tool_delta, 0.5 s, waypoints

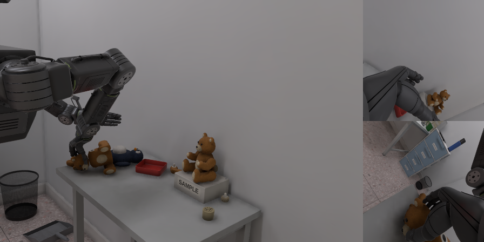R -374 503 1246, 16 96 21, -80 0 60, 65, tips 17 2 105, 16 81 106, 2 78 106, -11 74 103, -23 75 91. L -281 347 1342, 68 -12 -73, -73 -15 -66, 81, tips 12 11 103, 17 -88 105, 3 -90 105, -11 -90 102, -23 -88 85. Base. Camera 562, 2 25 97, 100 -6 0

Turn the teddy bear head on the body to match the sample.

R498500491500500500516t496489498i501506499m501510499r500514499l499511496 L500500500t500500500i500499499m500500500 B500500500
